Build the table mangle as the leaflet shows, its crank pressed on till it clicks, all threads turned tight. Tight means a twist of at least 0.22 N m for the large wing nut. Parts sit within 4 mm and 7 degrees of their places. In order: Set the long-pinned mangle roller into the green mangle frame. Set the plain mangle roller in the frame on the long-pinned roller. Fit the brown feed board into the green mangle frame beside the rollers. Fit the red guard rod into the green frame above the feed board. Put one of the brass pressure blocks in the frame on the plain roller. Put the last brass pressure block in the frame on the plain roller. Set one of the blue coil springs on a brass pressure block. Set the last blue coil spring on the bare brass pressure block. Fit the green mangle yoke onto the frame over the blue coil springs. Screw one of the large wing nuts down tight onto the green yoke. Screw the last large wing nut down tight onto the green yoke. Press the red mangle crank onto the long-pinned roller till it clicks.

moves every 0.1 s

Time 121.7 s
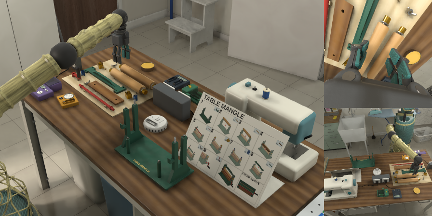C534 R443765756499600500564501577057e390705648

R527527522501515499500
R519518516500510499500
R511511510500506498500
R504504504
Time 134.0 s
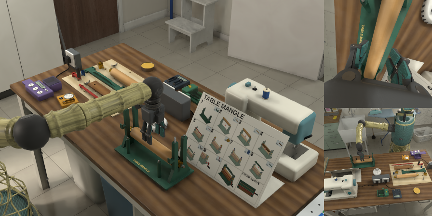C534 R486762586500600500575500566059e391700513

R493446522e499477517
R490452532e500476522
R488457540e502477526
R486462545e503479529
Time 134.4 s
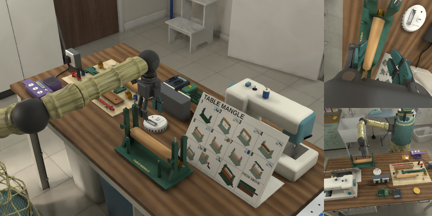C534 R483740599500600500575500566064e390690522

R486467549e504480531
R485473552e504482532
R484484554e505485533
R483494556500501500500e506488534
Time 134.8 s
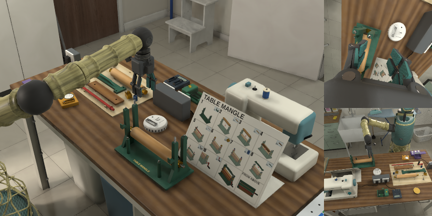C534 R476728621500600500575500566064e392681536

R483503557e507491534
R483509557e508495535
R484514557e508497535
R484517556e508499536
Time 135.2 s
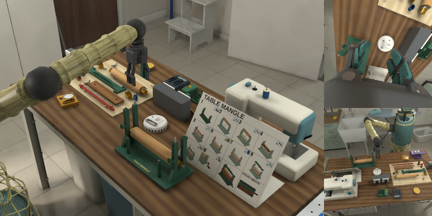C534 R469732647500600500575500566064e395678552

R484518555e507500536
R484520554e507502537
R484521554e507503538
R484522554e506504540
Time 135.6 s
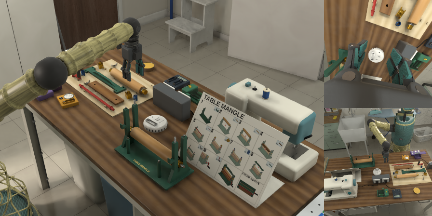C534 R462741671500600500575500566064e399679570

R484521554e505506541
R484521554e504507543
R485522554e503508544
R485522554e502510545
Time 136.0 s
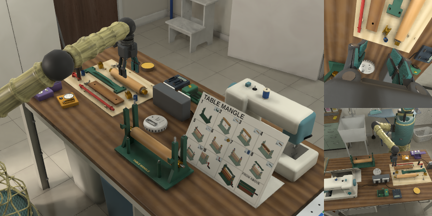C534 R456749692500600500575501566064e400682589

R484521554501501500500e500511546
R484521554e499514546
R484521554e497515547
R484522554e495517548
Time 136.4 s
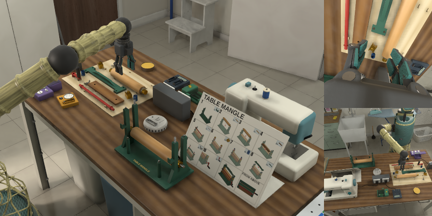C534 R448760720499600500576501565064e400688611

R484522554e493518549
R485522553e491520549
R487519548e490520545
R488516541e490519539
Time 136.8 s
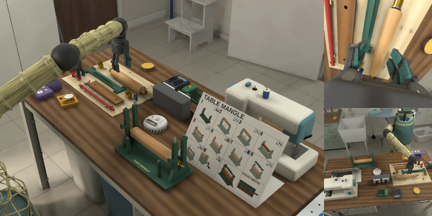C534 R441769743499600500576501565064e396697633

R492511529e492514527
R495507517e495509516
R498503507
hold
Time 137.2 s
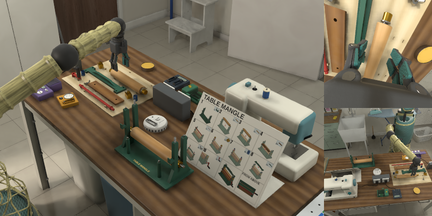C534 R439773752499600500576500565064e393702641

hold
R500499500
hold
R503502496
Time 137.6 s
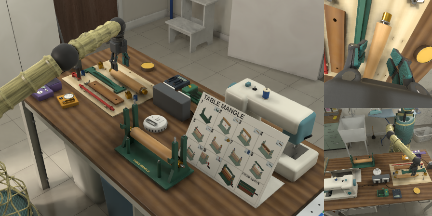C534 R439773752500600500576500565064e393702641

R507505491
R513510484
R518514479
R519517479e513508483
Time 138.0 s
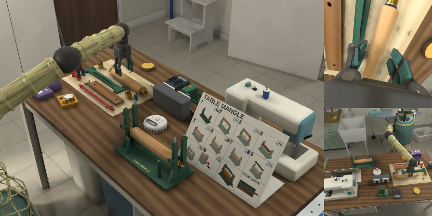C534 R445778744500600500576500565064e396702636

R515518482
R509520489
R503520496
R500517500
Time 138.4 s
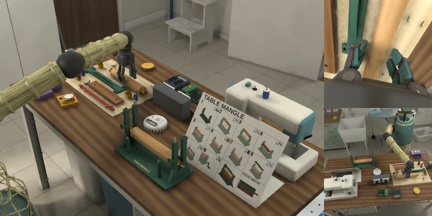C534 R448787740499600500576500565064e400706633

R500513500
R500507500
hold
hold
R499499500500500500460
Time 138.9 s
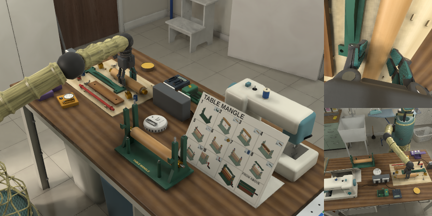C534 R449790740500600500576500565064e400707633

R499499500500500500460
R500499500500500500460
R500500500500500500460
R500500500500500500490
R500500500500500500490
R500500500500500500490
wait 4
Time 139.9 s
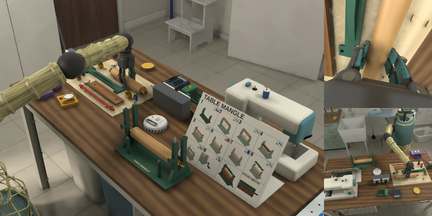C534 R448790740499600500576500565049e400707633

R500493500
R500485500e499496498
R500474500e498492498
R500464499e496487498
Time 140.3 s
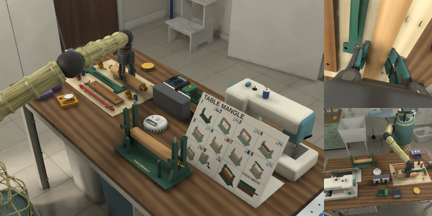C534 R449782740499600500576500565049e400705632

R500454496e494480495
R501449490e494477490
R505452478
R508461466
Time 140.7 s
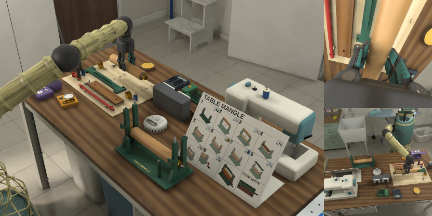C534 R450764735500600500576500565049e398696627

R511469455e505478458
R512475448e507482452
R514478445e506484450
R514478444e504485451
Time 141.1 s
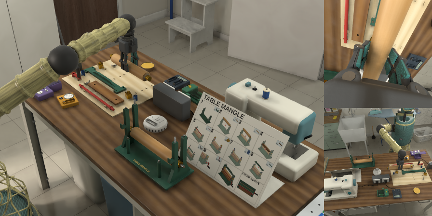C534 R456752711500600501576500565049e400687607

R513479444e502486451
R513480444e501489452
R514481444e499491453
R514481443e498493454
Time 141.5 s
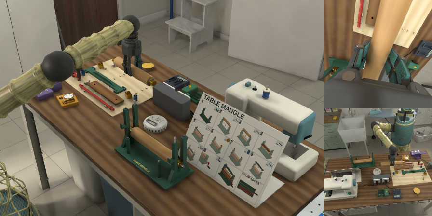C534 R462744686500600501576500565049e401682585

R514480444e496493455
R513480444500499500500e495495457
R513481444e494496458
R514482443e494498460
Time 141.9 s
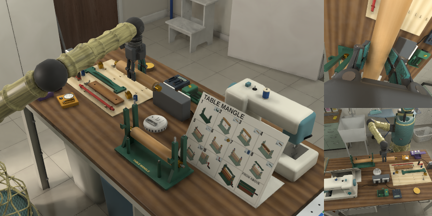C534 R468736661500600501575499566049e398679565

R514482443e493499461
R513484444e493501463
R513484443499500500500e492502464
R514484443e492503465
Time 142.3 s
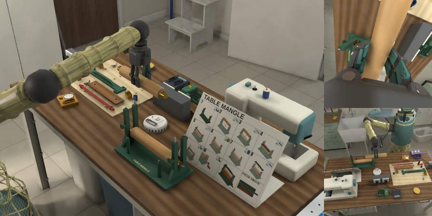C534 R474729636500600501575500566049e395680548

R514485443e492504467
R514486443e491504469
R514487442e491505470
R514487443e491506472
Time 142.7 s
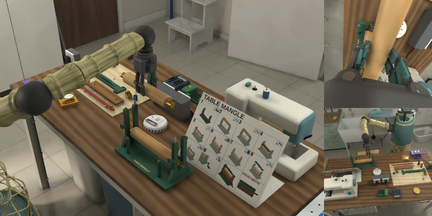C534 R480724610500600501575500566049e391682533

R513490443500499500500e492507474
R513496446e493509475
R511509455499500500500e496511478
R508523468e498514481
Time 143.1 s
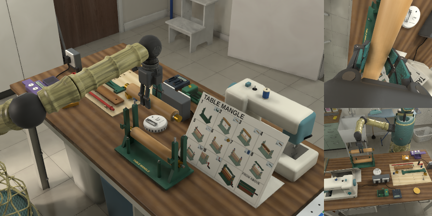C534 R485724590499600501575500567049e388686522

R505534483
R502537494
R499528499
R498516500
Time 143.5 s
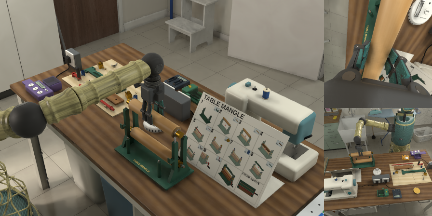C534 R487741585499600500575500567049e389692517

R498505501
R499500501
hold
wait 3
R499496501
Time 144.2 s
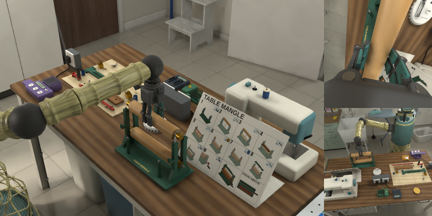C534 R487742585499600500575500567049e389692516

hold
hold
hold
R499502501e501505497
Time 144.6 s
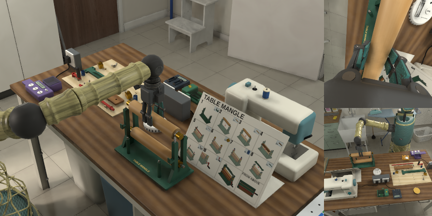C534 R487742585500600500575500567049e389692516

R499507501
R499511500
R499510501
hold
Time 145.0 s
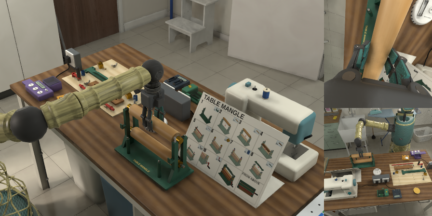C534 R487747585499600500575500567049e389695515

R499499501
hold
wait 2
R499503501
R499510501
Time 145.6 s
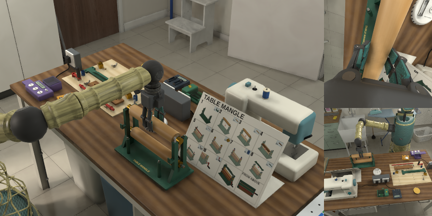C534 R486748585499600500575500567049e389695515

R499521500
R499527500e503513494
R499525500e503512495
R499519500
